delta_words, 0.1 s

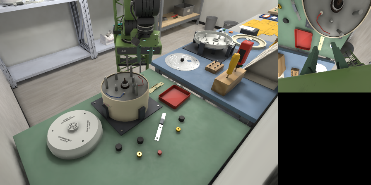R 27 388 659, 1 100 0, -97 1 25, 40. Base. Camera 585, 0 66 75, 100 0 0

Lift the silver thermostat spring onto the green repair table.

R left 46 down 1 near 41 ccw 8 B500500500
